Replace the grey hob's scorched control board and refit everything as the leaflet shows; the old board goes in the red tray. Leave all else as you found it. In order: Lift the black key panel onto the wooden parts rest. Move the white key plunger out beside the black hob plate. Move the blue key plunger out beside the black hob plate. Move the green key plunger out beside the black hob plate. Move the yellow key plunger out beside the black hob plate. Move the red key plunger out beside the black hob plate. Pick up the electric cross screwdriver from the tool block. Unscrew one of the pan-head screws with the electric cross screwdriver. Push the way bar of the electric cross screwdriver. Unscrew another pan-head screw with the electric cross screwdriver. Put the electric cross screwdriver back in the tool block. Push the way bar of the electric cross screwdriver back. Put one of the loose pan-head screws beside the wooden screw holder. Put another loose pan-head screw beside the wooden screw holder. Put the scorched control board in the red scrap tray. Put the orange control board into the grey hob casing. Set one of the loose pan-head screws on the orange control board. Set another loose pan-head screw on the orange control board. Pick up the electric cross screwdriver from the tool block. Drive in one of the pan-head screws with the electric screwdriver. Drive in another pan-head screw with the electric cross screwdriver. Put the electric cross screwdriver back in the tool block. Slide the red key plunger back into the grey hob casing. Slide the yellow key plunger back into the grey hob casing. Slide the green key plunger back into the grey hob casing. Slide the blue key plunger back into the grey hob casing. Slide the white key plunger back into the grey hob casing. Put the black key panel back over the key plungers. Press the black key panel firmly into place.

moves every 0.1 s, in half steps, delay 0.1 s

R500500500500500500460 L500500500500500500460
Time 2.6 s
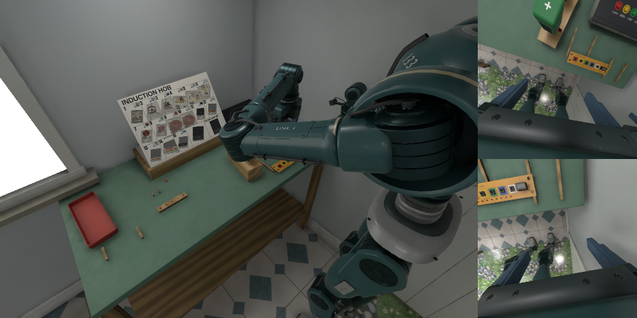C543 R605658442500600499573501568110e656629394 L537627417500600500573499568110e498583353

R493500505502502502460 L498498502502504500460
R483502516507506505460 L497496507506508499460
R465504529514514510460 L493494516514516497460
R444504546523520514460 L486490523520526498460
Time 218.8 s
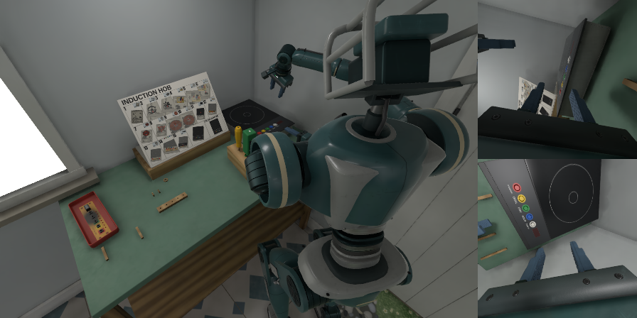C543 R544630505495591541443464574050e609588442 L552667472438500579499600499050e524667386

hold
L502500498
hold
hold
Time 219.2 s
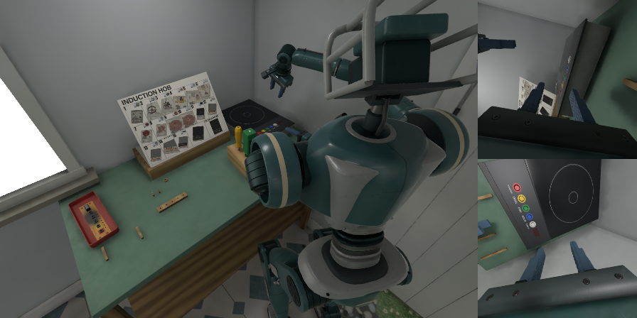C543 R544630505495591541443464574050e609588442 L553666471438500579499600499050e524667386

hold
hold
hold
hold
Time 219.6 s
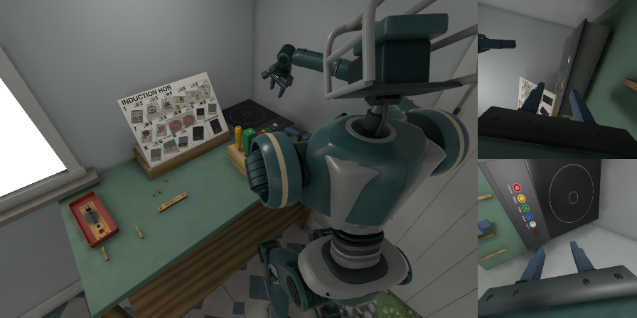C543 R544630505495591541443464574050e609588442 L553666471438500579499600499050e524667386

hold
hold
hold
hold
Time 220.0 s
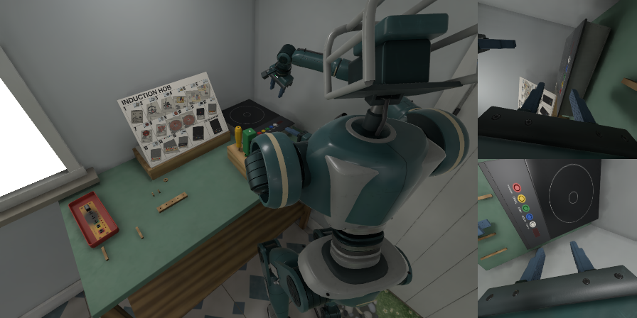C543 R544630505495591541443464574050e609588442 L553666471438500579499600499050e524667386

done
